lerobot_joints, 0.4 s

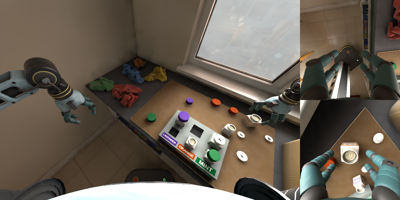R joints 78 85 -87 71 -88 81 -18, 407 -610 100, 1 0 -100, -100 -6 0, 73, tips 19 -45 131, 19 45 131, -19 45 131, -19 -45 131. L joints 84 81 -76 129 -86 96 1, 364 295 193, 0 0 -100, 68 -73 0, 51, tips 19 34 131, 19 -34 131, -19 -34 131, -19 34 131. Torso joints 639. Base. Head 0 51. Camera 129 -1 583, 63 0 -78, 0 -100 0
{"right_j1.pos": 78.2, "right_j2.pos": 85.2, "right_j3.pos": -87.4, "right_j4.pos": 70.9, "right_j5.pos": -87.9, "right_j6.pos": 80.7, "right_j7.pos": -18.1, "right_grip.pos": 65, "right_thumb_x.pos": 18.9, "right_thumb_y.pos": -44.7, "right_thumb_z.pos": 130.8, "right_index_x.pos": 18.6, "right_index_y.pos": 44.6, "right_index_z.pos": 130.9, "right_middle_x.pos": -18.6, "right_middle_y.pos": 45.0, "right_middle_z.pos": 130.8, "right_ring_x.pos": -18.6, "right_ring_y.pos": -44.8, "right_ring_z.pos": 130.7, "left_j1.pos": 84.2, "left_j2.pos": 81.3, "left_j3.pos": -76.3, "left_j4.pos": 129.5, "left_j5.pos": -85.8, "left_j6.pos": 96.3, "left_j7.pos": 1.1, "left_grip.pos": 46, "left_thumb_x.pos": 18.6, "left_thumb_y.pos": 33.5, "left_thumb_z.pos": 131.0, "left_index_x.pos": 18.6, "left_index_y.pos": -34.1, "left_index_z.pos": 131.3, "left_middle_x.pos": -18.6, "left_middle_y.pos": -33.9, "left_middle_z.pos": 131.4, "left_ring_x.pos": -18.6, "left_ring_y.pos": 33.8, "left_ring_z.pos": 131.1, "t1.pos": 638.6, "forward.pos": 0.0, "left.pos": 0.0, "turn_left.pos": 0.0, "pan.pos": -0.1, "tilt.pos": 50.9}

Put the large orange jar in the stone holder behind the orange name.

{"right_j1.pos": 77.7, "right_j2.pos": 84.9, "right_j3.pos": -87.7, "right_j4.pos": 70.8, "right_j5.pos": -87.7, "right_j6.pos": 79.9, "right_j7.pos": -17.6, "right_grip.pos": 63, "right_thumb_x.pos": 18.8, "right_thumb_y.pos": -41.8, "right_thumb_z.pos": 130.8, "right_index_x.pos": 18.6, "right_index_y.pos": 42.3, "right_index_z.pos": 130.9, "right_middle_x.pos": -18.6, "right_middle_y.pos": 42.2, "right_middle_z.pos": 130.8, "right_ring_x.pos": -18.6, "right_ring_y.pos": -41.9, "right_ring_z.pos": 130.7, "left_j1.pos": 84.2, "left_j2.pos": 81.3, "left_j3.pos": -76.3, "left_j4.pos": 129.5, "left_j5.pos": -85.8, "left_j6.pos": 96.3, "left_j7.pos": 1.1, "left_grip.pos": 46, "left_thumb_x.pos": 19.1, "left_thumb_y.pos": 33.4, "left_thumb_z.pos": 130.8, "left_index_x.pos": 18.6, "left_index_y.pos": -34.0, "left_index_z.pos": 131.4, "left_middle_x.pos": -18.6, "left_middle_y.pos": -33.8, "left_middle_z.pos": 131.5, "left_ring_x.pos": -18.6, "left_ring_y.pos": 33.7, "left_ring_z.pos": 131.2, "t1.pos": 638.6, "forward.pos": 0.0, "left.pos": 0.0, "turn_left.pos": 0.0, "pan.pos": -0.2, "tilt.pos": 50.9}
